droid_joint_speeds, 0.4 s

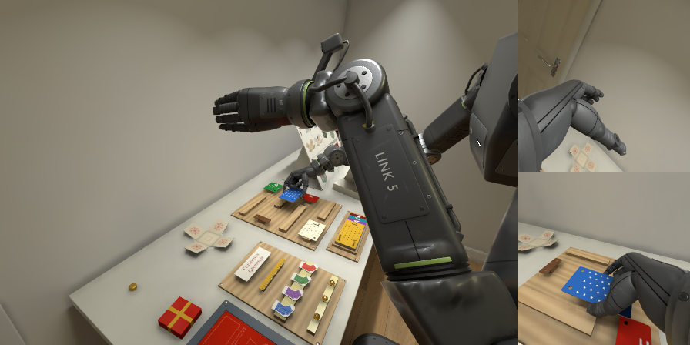R joints 20 31 -38 89 42 -39 41, 542 -100 858, 1 58 -82, 100 0 1, 36, tips 13 5 104, 13 72 105, 5 37 60, -8 34 53, -18 33 48. L joints 5 48 7 144 22 -66 116, 492 260 1223, 74 -61 -27, -64 -77 -1, 81, tips 13 10 103, 18 -89 104, 3 -89 105, -11 -90 102, -24 -88 86. Torso joints 818. Base. Camera 233 619 1296, 49 -76 -42, -84 -55 2

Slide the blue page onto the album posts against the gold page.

[-0.68, 0.10, 0.16, 0.75, -0.60, -0.11, 0.39, 0.73, 0.000, 0.000, 0.000, 0.000, 0.000, 0.000, 0.000, 0.000, 0.000, 0.000, 0.000, 0.000, 0.000, 0.000, 0.000, 0.00, 0.00, -0.01, -0.01, 0.00, 0.00, 0.00, 0.00, 0.000, 0.000, 0.000, 0.000, 0.000, 0.000, 0.000, 0.000, 0.000, 0.000, 0.000, 0.000, 0.000, 0.000, 0.000, 0.000, 0.000, 0.000, 0.000]
